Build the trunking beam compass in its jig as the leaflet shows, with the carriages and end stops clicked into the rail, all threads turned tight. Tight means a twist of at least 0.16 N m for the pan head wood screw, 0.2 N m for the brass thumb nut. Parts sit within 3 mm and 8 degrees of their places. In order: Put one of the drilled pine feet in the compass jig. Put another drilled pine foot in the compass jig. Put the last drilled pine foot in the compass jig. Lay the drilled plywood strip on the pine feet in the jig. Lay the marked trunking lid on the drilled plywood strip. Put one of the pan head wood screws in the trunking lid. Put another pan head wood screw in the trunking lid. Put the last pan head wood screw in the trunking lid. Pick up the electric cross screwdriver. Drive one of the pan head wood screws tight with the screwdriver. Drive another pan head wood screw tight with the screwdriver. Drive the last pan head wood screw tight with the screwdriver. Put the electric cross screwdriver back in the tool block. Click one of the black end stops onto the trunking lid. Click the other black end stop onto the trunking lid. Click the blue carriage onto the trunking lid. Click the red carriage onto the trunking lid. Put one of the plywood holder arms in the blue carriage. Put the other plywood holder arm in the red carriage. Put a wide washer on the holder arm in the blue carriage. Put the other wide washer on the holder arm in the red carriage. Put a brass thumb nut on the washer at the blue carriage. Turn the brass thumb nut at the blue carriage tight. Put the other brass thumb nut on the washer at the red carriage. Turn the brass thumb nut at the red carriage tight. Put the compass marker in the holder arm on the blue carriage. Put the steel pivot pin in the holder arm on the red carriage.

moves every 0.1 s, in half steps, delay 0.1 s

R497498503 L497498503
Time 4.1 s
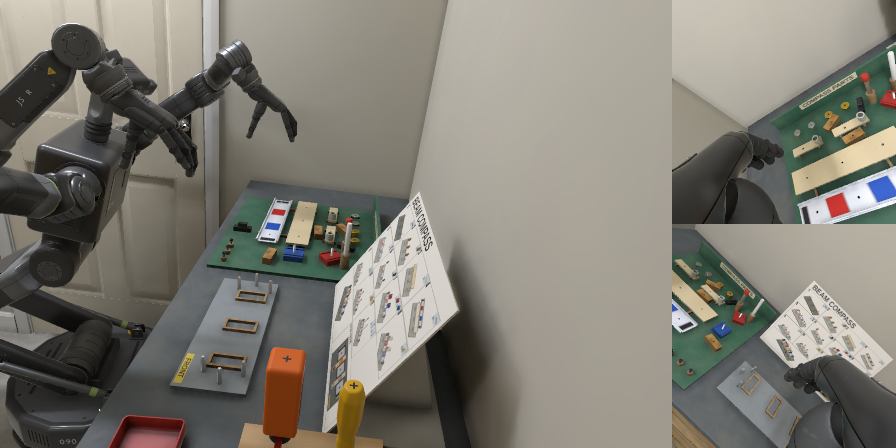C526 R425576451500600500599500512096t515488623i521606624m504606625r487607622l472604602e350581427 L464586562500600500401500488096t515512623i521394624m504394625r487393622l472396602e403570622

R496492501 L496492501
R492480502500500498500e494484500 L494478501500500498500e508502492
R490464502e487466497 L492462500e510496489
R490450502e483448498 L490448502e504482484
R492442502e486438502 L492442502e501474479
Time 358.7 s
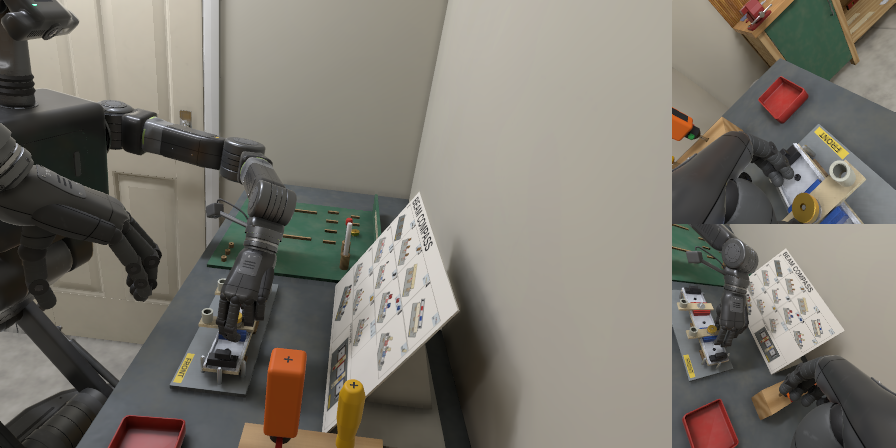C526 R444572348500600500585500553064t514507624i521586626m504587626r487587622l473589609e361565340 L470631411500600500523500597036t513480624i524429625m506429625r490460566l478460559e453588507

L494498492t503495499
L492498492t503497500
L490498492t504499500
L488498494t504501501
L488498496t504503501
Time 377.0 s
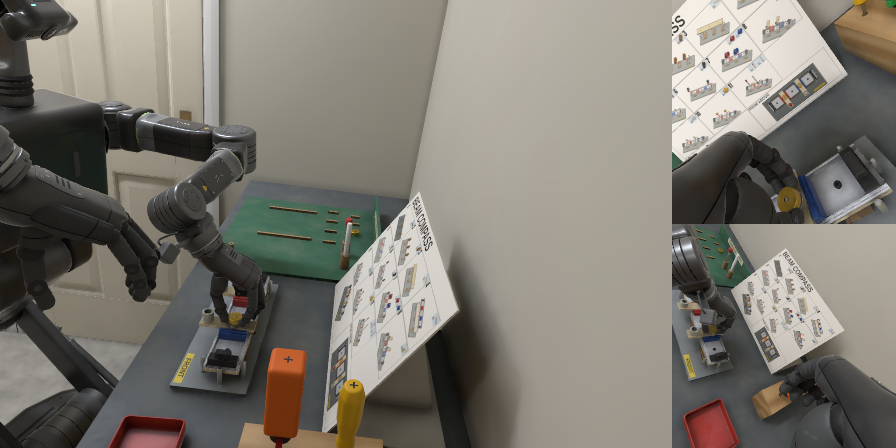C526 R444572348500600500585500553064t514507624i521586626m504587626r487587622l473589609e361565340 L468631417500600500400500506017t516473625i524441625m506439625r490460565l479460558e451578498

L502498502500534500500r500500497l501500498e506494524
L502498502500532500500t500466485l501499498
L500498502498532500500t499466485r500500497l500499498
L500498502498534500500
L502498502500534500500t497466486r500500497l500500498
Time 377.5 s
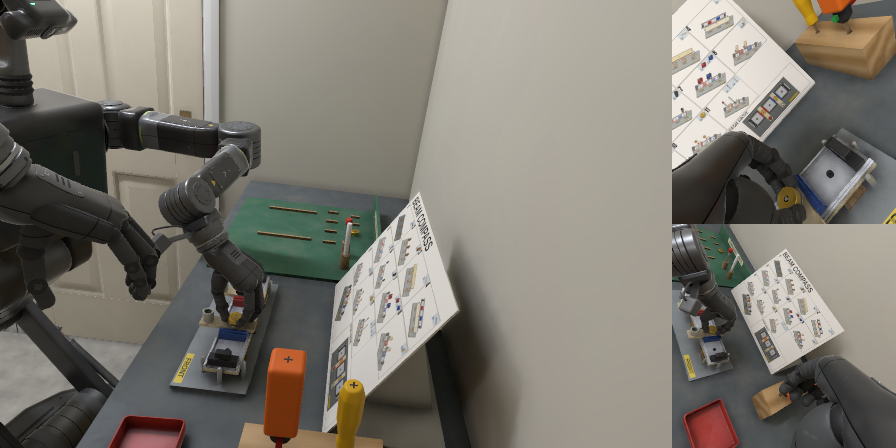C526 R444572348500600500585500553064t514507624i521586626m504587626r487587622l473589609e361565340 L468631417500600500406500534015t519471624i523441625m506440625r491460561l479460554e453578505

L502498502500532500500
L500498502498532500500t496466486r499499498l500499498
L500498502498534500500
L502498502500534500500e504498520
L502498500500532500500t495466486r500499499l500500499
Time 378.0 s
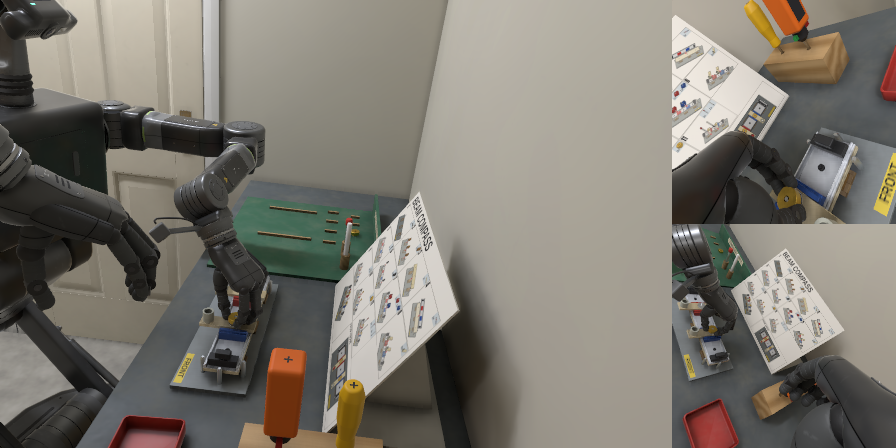C526 R444572348500600500585500553064t514507624i521586626m504587626r487587622l473589609e361565340 L468631417500600500420500560015t519471625i523441625m506440625r490459557l478459552e454579511

L500498500500532500500
L500498502498534500500
L502498502498526500500t494466485i498513495r500499499
hold
hold
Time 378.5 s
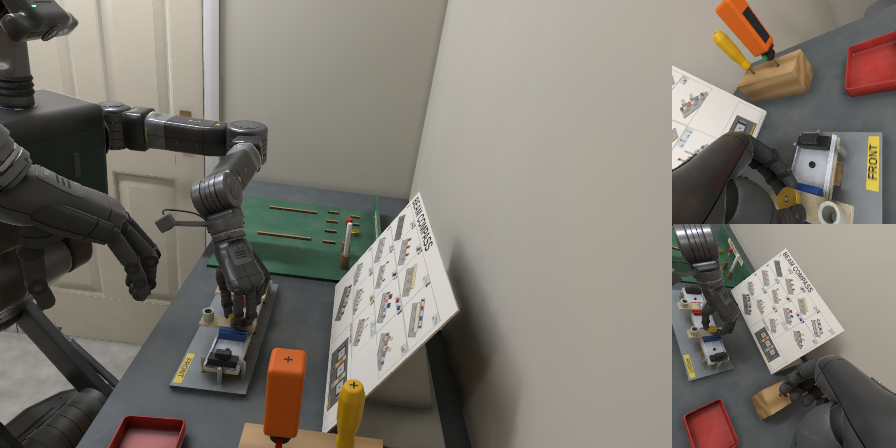C526 R444572348500600500585500553064t514507624i521586626m504587626r487587622l473589609e361565340 L468631417500600500439500579015t519472625i523442625m506440625r490458556l478459551e455580516

L502498502500504498500
L502498502500514498500t493466485i498512495m499515492r500499500
L502498500500522500500
L502498500498518500500
hold
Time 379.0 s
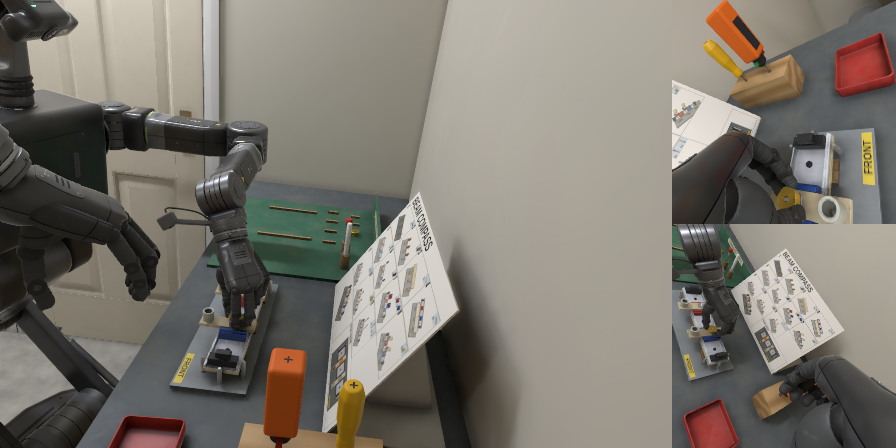C526 R444572348500600500585500553064t514507624i521586626m504587626r487587622l473589609e361565340 L468631416500600501446499584015t518471625i523442624m505440625r490457556l478459551e455580516

Lt492466485i498511496
hold
hold
L500496504t495482494i499506498m500508496
L498492504500502500500t501500500i500500499m500501500
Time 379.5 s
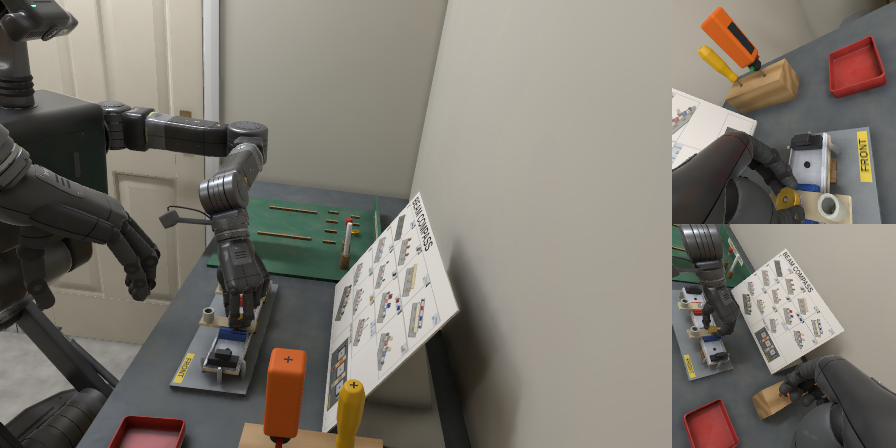C526 R444572348500600500585500553064t514507624i521586626m504587626r487587622l473589609e361565340 L468631416500600500449500586015t517472625i523442624m505440625r490457556l478459551e455580517

L498486504t501501500i500499500m500499500
L498478504t500502500i500499500
L498476504t499501500i500498500m500498500
L498480504t499502500i500498500m500498500e500484496
L498488502t498506499i500491500m500491500r500500503l501502502
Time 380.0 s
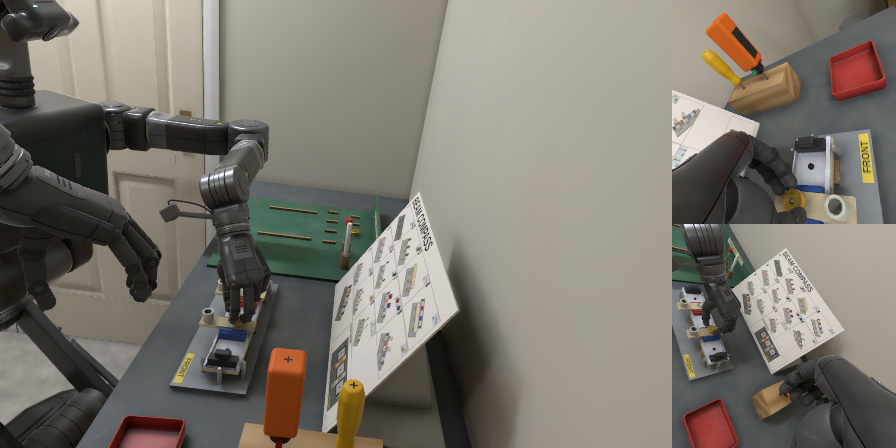C526 R444572348500600500585500553064t514507624i521586626m504587626r487587622l473589609e361565340 L468628417500600500450500586020t518474625i524440625m505438625r490457556l478459551e455579518

Lt498504500i500491501m501492500r500500504l501502505
Lt498502500i500492501r500501504l501502505
L498498502r500504505
Lt499499500r500503504
Lm500499500r500502503l500500502
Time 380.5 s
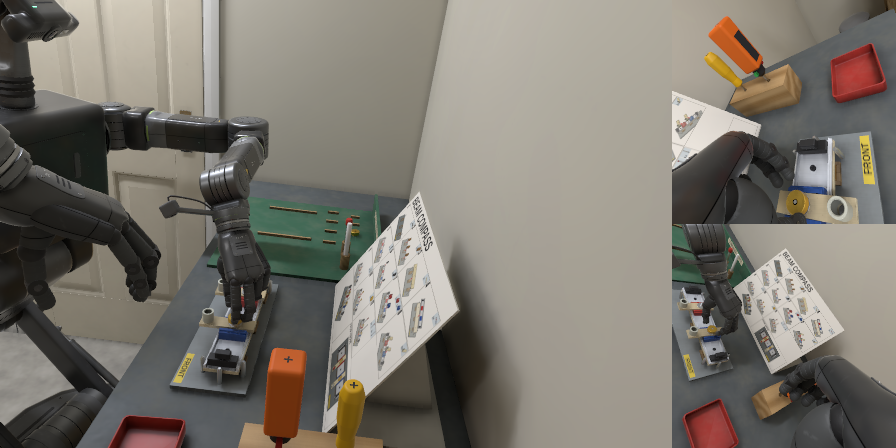C526 R444572348500600500585500553064t514507624i521586626m504587626r487587622l473589609e361565340 L468627417500600500450500586034t516478625i524430626m506429625r490459561l479461556e455577517

Lr500500502
Lr500500502l500500502
Ll500500502
L498496504500482500500t499499500m500501500r500499501
L500494506500452500500
L498496504500424500500
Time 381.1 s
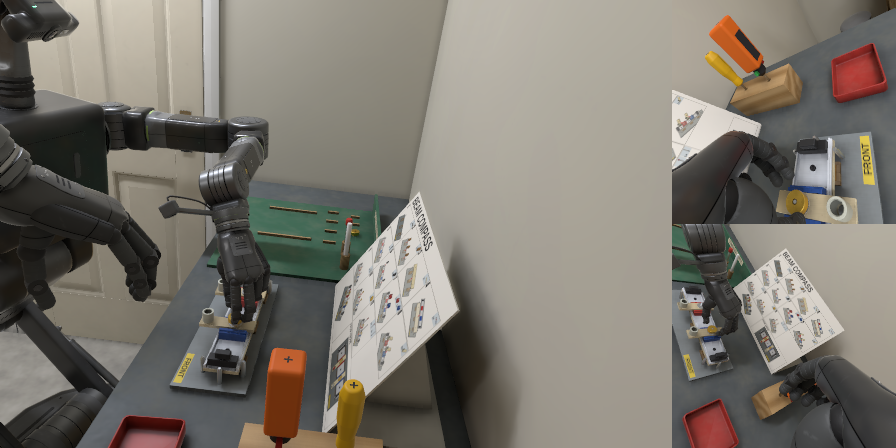C526 R444572348500600500585500553064t514507624i521586626m504587625r487587622l473589609e361565340 L468626417500600500443500582033t515477625i524429626m506429625r490460566l479461559e455576516

L498504504500404500500
L498508502500398500500e486492422
L500512502500394498500e480496412
L500512502502408498500e478504418
L498520504502434498500e482514440
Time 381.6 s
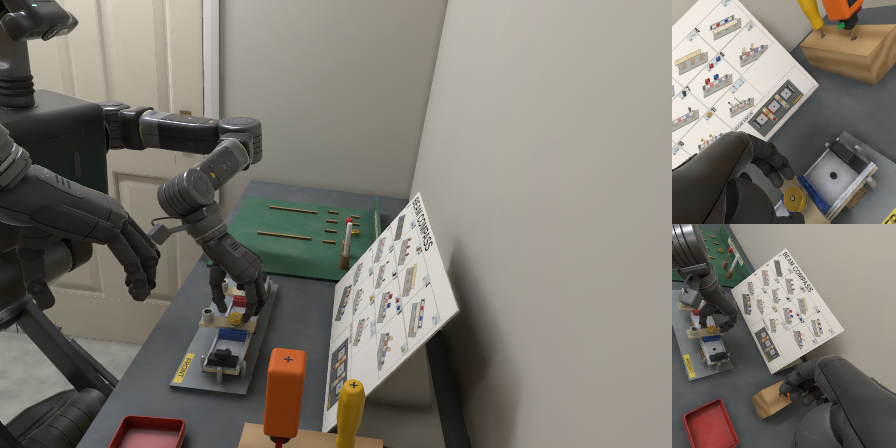C526 R444572348500600500585500553064t514507624i521586626m504587625r487587622l473589609e361565340 L468628417499600499402500520032t515477625i524429626m506429625r490460566l479461559e452575502

L500516504502460500500e486510462
hold
hold
hold
L498498502
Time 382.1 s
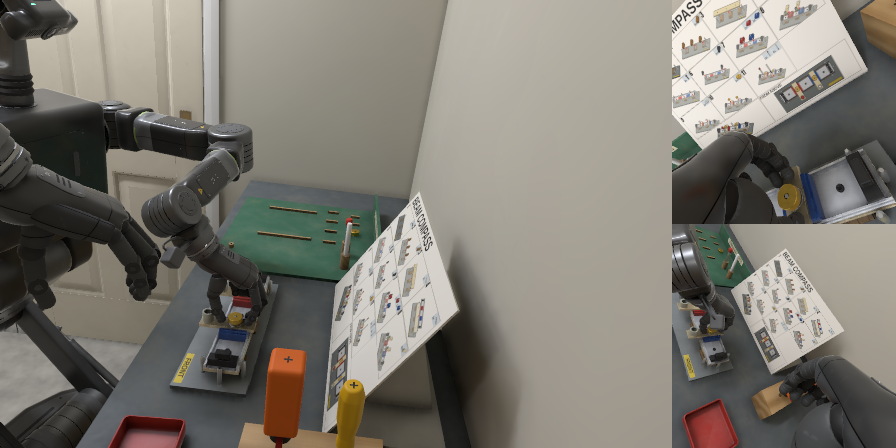C526 R444572348500600500585500553064t514507624i521586626m504587626r487587622l473589609e361565340 L468631417500600500401500488032t515477625i524429626m506429625r490460566l479461559e450577494

hold
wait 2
Lt500494500i500506500m500505500
L500498504
L502498504i500506500m500505500
Lt500495500i500506500m500505500
